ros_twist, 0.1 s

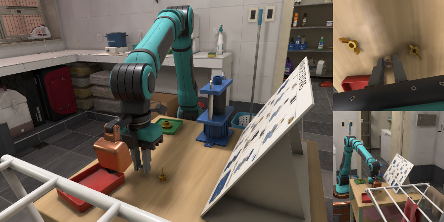R 862 -58 827, 0 1 -100, 32 95 1, 19. Camera 1333 107 1170, -91 -18 -36, -18 98 -5

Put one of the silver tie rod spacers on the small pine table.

twist: {linear: {x: 0.000, y: 0.005, z: -0.002}, angular: {x: 0.00, y: 0.00, z: 0.00}}
gripper: {position: 0.000}
